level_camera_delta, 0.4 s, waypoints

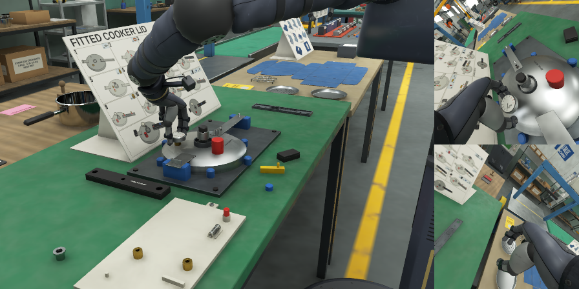R 375 145 1500, 0 100 0, -82 0 58, 40, tips 15 19 124, 24 75 125, 6 74 125, -10 40 66, -21 39 60. L -112 386 960, 0 100 0, -38 0 -93, 49, tips 15 -15 124, 23 -78 125, 6 -79 125, -10 -40 66, -22 -39 60. Camera 457, 0 39 92, 100 1 0

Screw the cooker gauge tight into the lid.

R500500500500500500501t500500500r500500499l500500500 L500501496500443500501t500501500i500500500m500499500r500499499l500499499
